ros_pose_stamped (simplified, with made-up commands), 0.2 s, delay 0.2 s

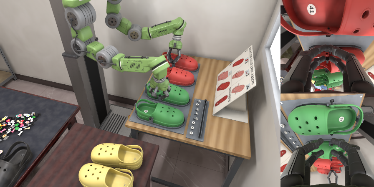R 504 -221 154, -4 31 -95, -100 3 5, 18, tips 18 -17 146, 18 17 146, -18 18 147, -18 -18 147. L 474 227 92, -3 -31 -95, 100 2 -4, 0, tips 18 7 146, 18 -5 146, -18 -11 147, -18 14 147. Base. Camera 714 -1040 898, -28 70 -66, 94 34 -3
right_pose: {position: {x: 0.5036, y: -0.2207, z: 0.1542}, orientation: {x: -0.685, y: 0.711, z: 0.128, w: 0.095}}
right_gripper: {position: 0.0182}
right_thumb: {thumb_x: 0.0184, thumb_y: -0.0170, thumb_z: 0.1463}
right_index: {index_x: 0.0184, index_y: 0.0172, index_z: 0.1462}
right_middle: {middle_x: -0.0184, middle_y: 0.0178, middle_z: 0.1466}
right_ring: {ring_x: -0.0184, ring_y: -0.0176, ring_z: 0.1465}
left_pose: {position: {x: 0.4736, y: 0.2270, z: 0.0924}, orientation: {x: 0.690, y: 0.707, z: -0.122, w: 0.099}}
left_gripper: {position: 0.0000}
left_thumb: {thumb_x: 0.0184, thumb_y: 0.0075, thumb_z: 0.1462}
left_index: {index_x: 0.0184, index_y: -0.0055, index_z: 0.1460}
left_middle: {middle_x: -0.0184, middle_y: -0.0112, middle_z: 0.1472}
left_ring: {ring_x: -0.0184, ring_y: 0.0136, ring_z: 0.1469}
base: {forward: 0.0000, left: 0.0000, turn_left: 0.000}

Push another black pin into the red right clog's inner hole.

right_pose: {position: {x: 0.5040, y: -0.2208, z: 0.1540}, orientation: {x: -0.685, y: 0.711, z: 0.128, w: 0.095}}
right_gripper: {position: 0.0183}
right_thumb: {thumb_x: 0.0184, thumb_y: -0.0171, thumb_z: 0.1462}
right_index: {index_x: 0.0184, index_y: 0.0165, index_z: 0.1464}
right_middle: {middle_x: -0.0184, middle_y: 0.0185, middle_z: 0.1465}
left_pose: {position: {x: 0.4741, y: 0.2272, z: 0.0885}, orientation: {x: 0.690, y: 0.707, z: -0.121, w: 0.099}}
left_thumb: {thumb_x: 0.0184, thumb_y: 0.0050, thumb_z: 0.1454}
left_index: {index_x: 0.0184, index_y: -0.0019, index_z: 0.1444}
left_middle: {middle_x: -0.0184, middle_y: -0.0045, middle_z: 0.1448}
left_ring: {ring_x: -0.0184, ring_y: 0.0067, ring_z: 0.1446}
